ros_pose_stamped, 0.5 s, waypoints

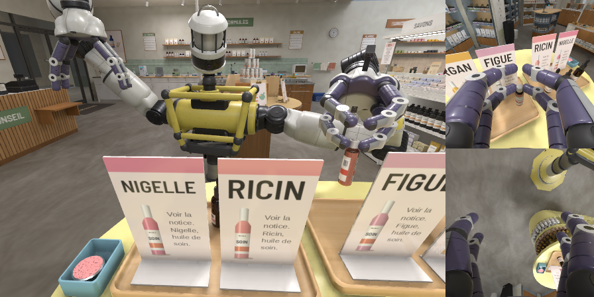R 491 -320 303, 0 0 -100, -36 93 0, 202, tips 29 -117 235, 29 116 235, -29 116 235, -29 -116 235. L 676 536 235, 91 -19 -37, -20 -98 0, 10, tips 29 18 233, 29 -18 233, -29 -19 234, -29 19 234. Camera 1172 372 378, -89 -24 -38, -26 97 -1
right_pose: {position: {x: 0.4914, y: -0.3200, z: 0.3031}, orientation: {x: 0.184, y: -0.983, z: 0.001, w: 0.001}}
right_gripper: {position: 0.2017}
right_thumb: {thumb_x: 0.0295, thumb_y: -0.1166, thumb_z: 0.2346}
right_index: {index_x: 0.0295, index_y: 0.1164, index_z: 0.2347}
right_middle: {middle_x: -0.0295, middle_y: 0.1164, middle_z: 0.2347}
right_ring: {ring_x: -0.0295, ring_y: -0.1164, ring_z: 0.2347}
left_pose: {position: {x: 0.6763, y: 0.5357, z: 0.2354}, orientation: {x: 0.824, y: -0.085, z: 0.557, w: 0.057}}
left_gripper: {position: 0.0096}
left_thumb: {thumb_x: 0.0295, thumb_y: 0.0177, thumb_z: 0.2328}
left_index: {index_x: 0.0295, index_y: -0.0176, index_z: 0.2328}
left_middle: {middle_x: -0.0295, middle_y: -0.0191, middle_z: 0.2340}
left_ring: {ring_x: -0.0295, ring_y: 0.0186, ring_z: 0.2341}

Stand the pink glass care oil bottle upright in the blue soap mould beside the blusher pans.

right_pose: {position: {x: 0.4915, y: -0.3201, z: 0.3034}, orientation: {x: 0.184, y: -0.983, z: 0.000, w: 0.000}}
right_index: {index_x: 0.0295, index_y: 0.1163, index_z: 0.2347}
right_middle: {middle_x: -0.0295, middle_y: 0.1163, middle_z: 0.2347}
right_ring: {ring_x: -0.0295, ring_y: -0.1163, ring_z: 0.2347}
left_pose: {position: {x: 0.6806, y: 0.5089, z: 0.2766}, orientation: {x: 0.824, y: -0.081, z: 0.558, w: 0.054}}
left_gripper: {position: 0.0000}
left_thumb: {thumb_x: 0.0295, thumb_y: 0.0084, thumb_z: 0.2296}
left_index: {index_x: 0.0295, index_y: -0.0045, index_z: 0.2279}
left_middle: {middle_x: -0.0295, middle_y: -0.0019, middle_z: 0.2275}
left_ring: {ring_x: -0.0295, ring_y: 0.0018, ring_z: 0.2272}
